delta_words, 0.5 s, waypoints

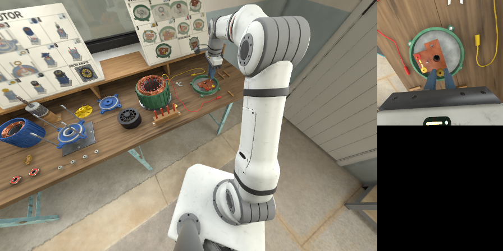R 124 447 620, 1 100 -1, -26 1 96, 18. Camera 1316, 0 84 54, 100 0 0

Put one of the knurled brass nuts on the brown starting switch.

R right 6 down 8 away 4 tipaway 0 close 18
